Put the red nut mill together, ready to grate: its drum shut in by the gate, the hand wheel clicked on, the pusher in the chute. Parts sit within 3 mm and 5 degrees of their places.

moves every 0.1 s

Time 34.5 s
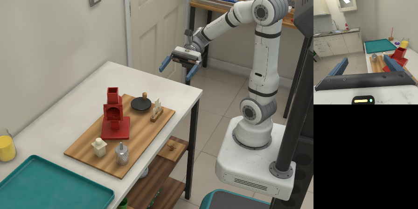C538 R512703554450524417415502552110e590632549

hold
R500501498501498500500
R500504496503495500496
R500508492505490500500
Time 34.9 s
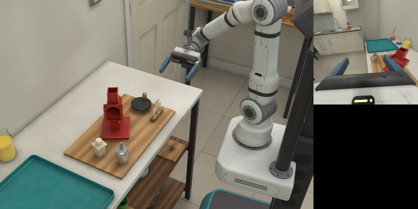C538 R512704553453526416413501548106e590632549

R501513489507486500497
R502516486508483500500
R503518485508481500497
R503519484507481500500
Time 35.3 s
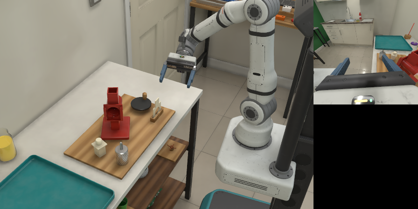C538 R513711548475536410403497526100e585633553

R503520485506481500497
R503520485506481500500
R504519485505480499500
R503519486505480500500
